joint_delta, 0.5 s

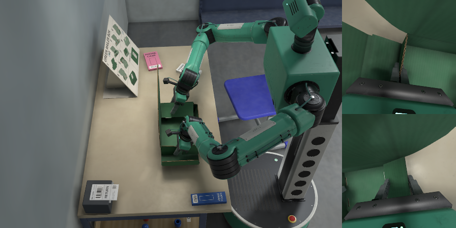R joints 64 35 -80 111 -133 84 -106, 580 -106 79, 39 3 -92, 1 -100 -3, 52. L joints 88 33 -118 109 54 -62 91, 572 136 25, 36 0 -93, 0 -100 0, 2. Torso joints 688. Base. Camera 593 1193 1441, 0 -68 -74, -100 3 -3

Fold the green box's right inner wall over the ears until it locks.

R473501470463424449503489 L496494499483518504485498 T499 B500500500
